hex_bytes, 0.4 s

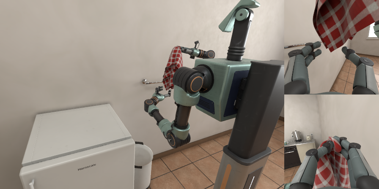R 269 71 1152, -98 -17 -8, -8 0 100, 0, tips 0 1 144, 12 12 149, -12 12 149. L 198 382 1134, 57 -24 79, 82 6 -57, 54, tips 0 36 146, 12 -35 146, -12 -35 147. Camera 1419, 1 35 94, 100 -4 0

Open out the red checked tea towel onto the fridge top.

8018017FC800800800FFF8008008008008008008008008008318078BC80080080090E8008008008008008008007F3800
